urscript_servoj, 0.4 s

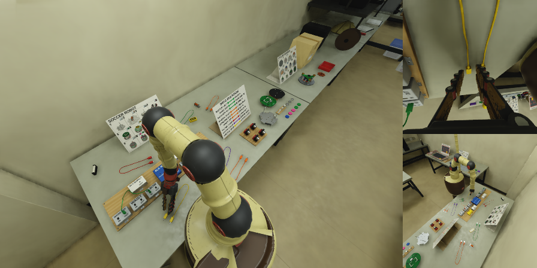R joints 1 36 51 94 56 38 -166, 329 138 47, -35 51 -78, -91 -37 17, 31. Torso joints 360. Base. Camera 33 140 1083, 44 -42 -80, -69 -72 0
servoj([0.0102, 0.6299, 0.8934, 1.6332, 0.9748, 0.6601, -2.8926])
rq_move(195)
set_torso([0.360])
set_base([0.000, 0.000, 0.0000])

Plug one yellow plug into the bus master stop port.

servoj([0.0023, 0.6332, 0.8993, 1.6277, 0.9866, 0.6570, -2.8973])
set_base([0.000, 0.000, 0.0001])
